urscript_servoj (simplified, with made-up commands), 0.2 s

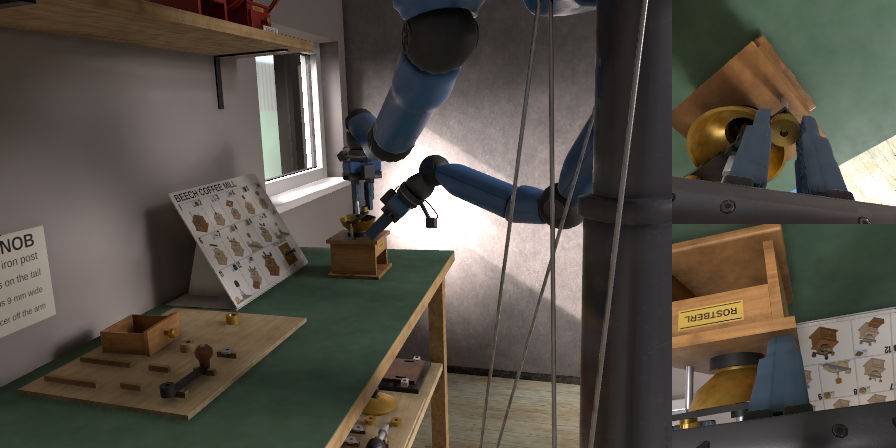R joints -30 23 86 20 -66 -26, 597 157 919, 42 59 -69, -81 58 0, 0. L joints -7 56 46 0 -102 -167, 718 136 971, 1 0 -100, 11 -99 0, 24. Torso joints 665. Base. Camera -799 655 1219, 94 -27 -18, -29 -96 -6
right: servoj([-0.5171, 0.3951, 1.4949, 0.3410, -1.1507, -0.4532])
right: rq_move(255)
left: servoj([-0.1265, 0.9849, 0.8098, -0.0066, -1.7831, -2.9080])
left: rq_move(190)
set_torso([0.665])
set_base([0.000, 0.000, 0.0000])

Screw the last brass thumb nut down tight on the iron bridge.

right: servoj([-0.5171, 0.3958, 1.4857, 0.3401, -1.1516, -0.4534])
right: rq_move(252)
left: servoj([-0.1265, 0.9863, 0.8062, -0.0070, -1.7812, -2.9107])
left: rq_move(163)
set_base([0.000, 0.000, -0.0001])
